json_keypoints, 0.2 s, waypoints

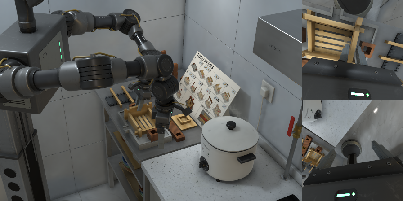R 617 -177 373, 0 0 -100, 0 -100 0, 110. L 395 359 95, -21 -16 -97, -58 81 -1, 22. Base. Camera 791 -1318 1316, -16 81 -56, 98 19 0
{"right": {"points": [617.0, -176.8, 492.8, 616.9, -111.8, 372.9, 616.8, -241.8, 372.8]}, "left": {"points": [420.3, 377.4, 211.0, 383.0, 375.6, 95.0, 407.5, 341.4, 95.3]}, "base": [0.0, 0.0, 0.000]}

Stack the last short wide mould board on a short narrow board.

{"right": {"points": [616.4, -177.0, 493.1, 616.4, -111.9, 373.1, 616.4, -241.9, 373.1]}, "left": {"points": [420.1, 381.0, 237.8, 382.7, 379.8, 121.8, 406.6, 345.2, 122.1]}}
